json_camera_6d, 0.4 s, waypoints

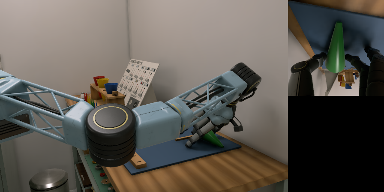R 236 138 1029, -27 69 68, -87 12 -48, 56, tips 0 -41 176, 30 95 175, 0 38 178, -30 95 176. Base. Camera 411, -4 -97 -22
{"arm": {"position": [0.236, 0.138, 1.029], "rotation": [0.409, 0.718, -0.564, -0.871, 0.123, -0.475], "gripper": 0.056, "thumb": [0.000, -0.041, 0.176], "index": [0.030, 0.095, 0.175], "middle": [0.000, 0.038, 0.178], "ring": [-0.030, 0.095, 0.176]}, "base": [0.000, 0.000, 0.000]}

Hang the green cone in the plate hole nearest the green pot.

{"arm": {"position": [0.233, 0.133, 1.036], "rotation": [0.485, 0.086, -0.870, -0.871, 0.137, -0.472], "gripper": 0.066, "thumb": [0.000, -0.048, 0.176], "index": [0.030, 0.102, 0.173], "middle": [0.000, 0.045, 0.178], "ring": [-0.030, 0.102, 0.173]}, "base": [0.000, 0.000, 0.000]}
